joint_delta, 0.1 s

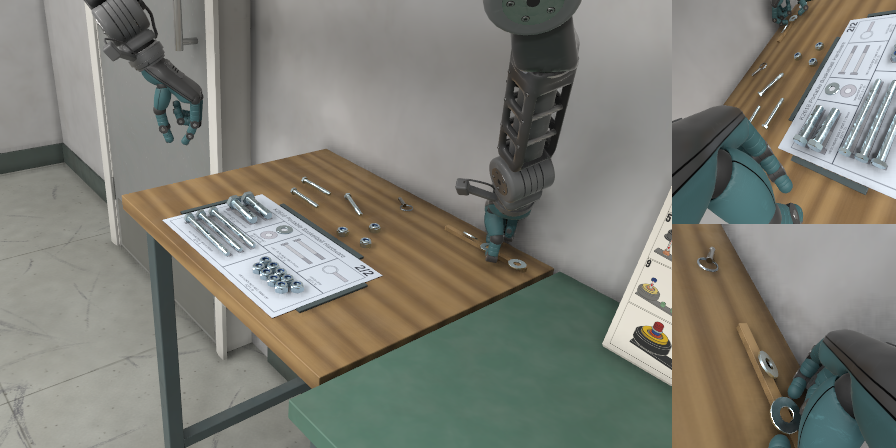R joints 68 27 -136 60 62 6 35, 548 -207 0, -1 0 -100, 75 66 -1, 22, tips 16 21 106, 16 73 108, 7 43 74, -10 40 66. L joints -11 83 -63 137 -17 -37 69, 182 246 129, -8 5 -100, -84 54 10, 4, tips 15 -33 124, 16 -61 126, 6 -44 74, -10 -40 66. Torso joints 531. Base. Camera -296 -847 568, 55 70 -46, 80 -59 5

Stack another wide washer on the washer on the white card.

R499502504501499498497501t500500500i500500500m500500500r500500500 Lt500500500i500501500m500500500r500499499 B500500500
